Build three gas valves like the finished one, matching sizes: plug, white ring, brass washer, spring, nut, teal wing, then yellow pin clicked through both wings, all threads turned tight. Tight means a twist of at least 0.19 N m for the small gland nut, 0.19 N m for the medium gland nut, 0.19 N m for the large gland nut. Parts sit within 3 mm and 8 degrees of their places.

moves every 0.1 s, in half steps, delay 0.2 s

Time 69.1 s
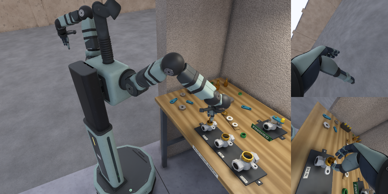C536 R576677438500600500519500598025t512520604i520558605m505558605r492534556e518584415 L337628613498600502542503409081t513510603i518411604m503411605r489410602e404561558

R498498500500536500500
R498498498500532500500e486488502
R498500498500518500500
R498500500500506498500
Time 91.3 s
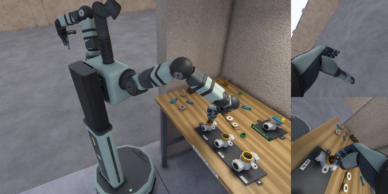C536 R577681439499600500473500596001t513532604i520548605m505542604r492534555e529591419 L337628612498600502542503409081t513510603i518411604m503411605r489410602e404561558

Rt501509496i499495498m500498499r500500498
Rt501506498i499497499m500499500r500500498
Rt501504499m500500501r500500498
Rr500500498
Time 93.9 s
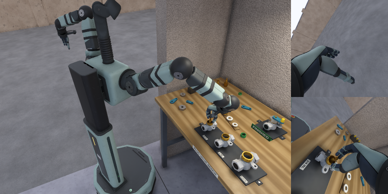C536 R577682439499600500473500596024t513521604i520558605m505558605r492534555e530591420 L337628613498600502542503409081t513510603i518411604m503411605r489410602e404561558

R496504501
hold
hold
R498502498
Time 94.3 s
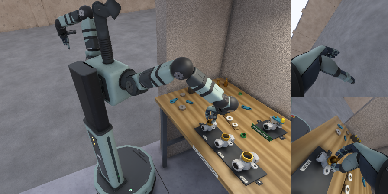C536 R576683439499600500473500596024t513521604i520558605m505558605r492534555e530592420 L337628613498600502542503409081t513510603i518411604m503411605r489410602e404561558

R498504498t500501500m500498500
R498504500t500505500i500496500m500495500
hold
Rm500495500
Rt500504500i500496500m500495500
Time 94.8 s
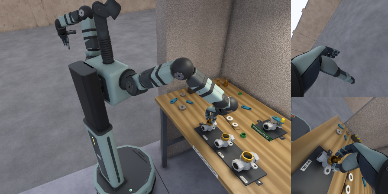C536 R576684440499600500473500596017t513525604i520555605m505554605r492534555e530592420 L337628613498600502542503409081t513510603i518411604m503411605r489410602e404561558

Rt500504500i500496500m499500500
Rt500504500m500502500
Rt500504500i500496500
Rt500505500i500496500
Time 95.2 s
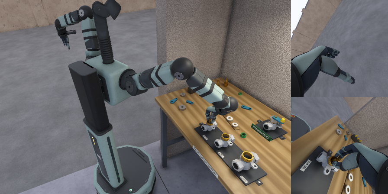C536 R576684439499600500473500596011t513528605i520551605m505553605r492534555e530592420 L337628613498600502542503409081t513510603i518411604m503411605r489410602e404561558

Rt500505500i500496500
Rt500505500i500499500
Rt500503498i500499499m500498499
Rt501507497i499497499m500496499r500500498
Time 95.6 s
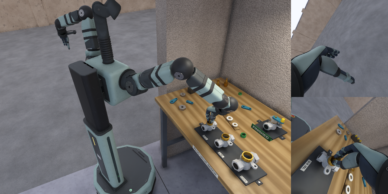C536 R576684439499600500473500596007t513531605i520549605m505553605r492534555e530592420 L337628612498600502542503409081t513510603i518411604m503411605r489410602e404561558

Rt501510496i499495498m500495498
Rr500500497
hold
Rt501508497i499497499r500500498
Rr500500498
Rr500500498
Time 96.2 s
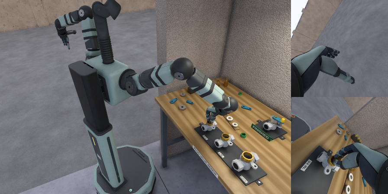C536 R576684439499600500473500596005t513532604i520548605m505551604r492534551e530592420 L337628612498600502542503409081t513510603i518411604m503411605r489410602e404561558

Rr500500498
R498498500
Rr500500498
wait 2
Rr500501499
R498498498
R497498496
hold
Rt500507498r500501499
hold
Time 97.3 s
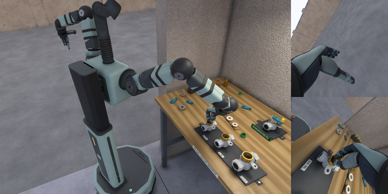C536 R576684439499600500473500596004t513533604i520548605m506552604r492536547e530592419 L337628613498600502542503409081t513510603i518411604m503411605r489410602e404561558

hold
R495498497
hold
R495496497
Rt501508497i499495498m499495498
R497496496t502509497i499494498m499494498
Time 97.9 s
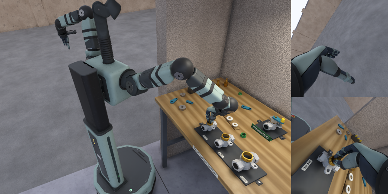C536 R576684439499600500473500596004t512533604i520548605m505552605r492536547e530592419 L338628613498600502542503409081t513510603i518411604m503411605r489410602e404561558

hold
hold
Ri499496499m500493497
Rt501508497
Rm500492497
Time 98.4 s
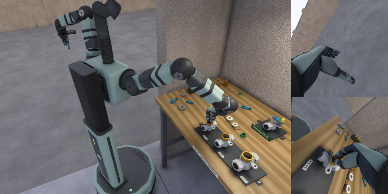C536 R576683438499600500473500596003t513534604i519546605m505552605r492536547e530592419 L337628613498600502542503409081t513510603i518411604m503411605r489410602e404561558

Rt500505499i499498499m501494498
R498498498
R497498496t501506498
Rt501508497i499497499m500493497
R495498497t501509496i499496498m499492496
R495498497
Rt501508497
hold
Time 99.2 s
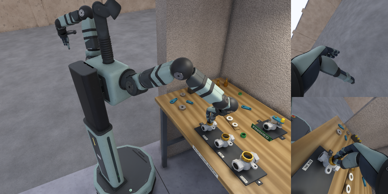C536 R576683438499600500473500596002t513534604i519546604m505552605r492536547e530592419 L337628613498600502542503409081t513510603i518411604m503411605r489410602e404561558

Ri500497499
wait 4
R498500498
hold
hold
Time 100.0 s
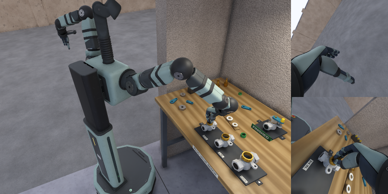C536 R576684438499600500473500596002t512534604i520546604m504552604r492536547e530592419 L337628613498600502542503409081t513510603i518411604m503411605r489410602e404561558

hold
hold
hold
R495498497
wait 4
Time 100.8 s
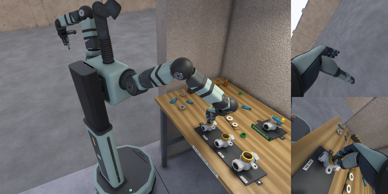C536 R576684438499600500473500596002t512534604i520545604m504552604r492536547e530592419 L337628613498600502542503409081t513510603i518411604m503411605r489410602e404561558

hold
hold
Rt500508497m501491496
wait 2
R495500497i499498500m500492497
hold
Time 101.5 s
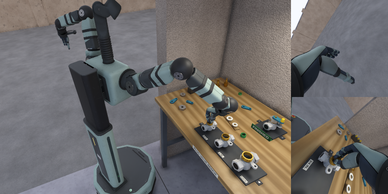C536 R576684438499600500473500596002t512534604i520545604m505552605r492536547e530592419 L337628613498600502542503409081t513510603i518411604m503411605r489410602e404561558

hold
hold
hold
hold
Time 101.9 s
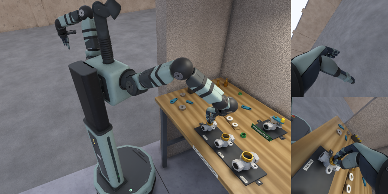C536 R576684438499600500473500596002t512534604i520546605m505552605r492536547e530592419 L337628613498600502542503409081t513510603i518411604m503411605r489410602e404561558

hold
hold
hold
hold
R497500496
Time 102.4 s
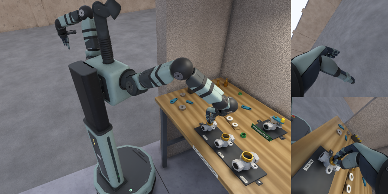C536 R575684438499600500473500596004t512533604i520546605m505554605r492536547e530592419 L337628613498600502542503409081t513510603i518411604m503411605r489410602e404561558

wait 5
Rt500504499i500499500m500496499
Rt500501500i500499500m500499500
Rt500499500i500501500m500501500
hold
R497500496t500499500i500502500m500501500
Rt500498500i500502500
Rt500494500i500506500m500504499
Rt500491500i500510500m500506499r500499504
Rt500491501i500511500m500507500
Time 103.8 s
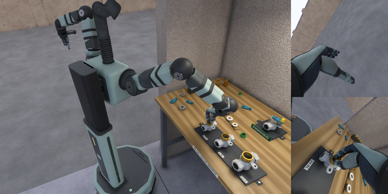C536 R575684437499600500473500596009t512531604i520549605m505556605r492536547e530592419 L337628613498600502542503409081t513510603i518411604m503411605r489410602e404561558

Ri500507500m500503500r500499504
Ri500504500m500499500r500499504
Ri500500501m500498501r500499504
R498498502i500498501r500499504
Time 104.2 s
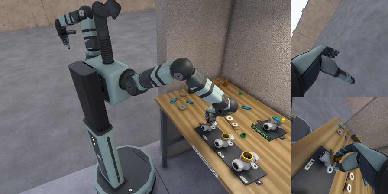C536 R575684437499600500473500596025t512523605i520559605m505561605r492535552e530592419 L337628613498600502542503409081t513510603i518411604m503411605r489410602e404561558

R499494504i500498500m500498500
Rm500499500
Rm500499500
R498496500m500499500
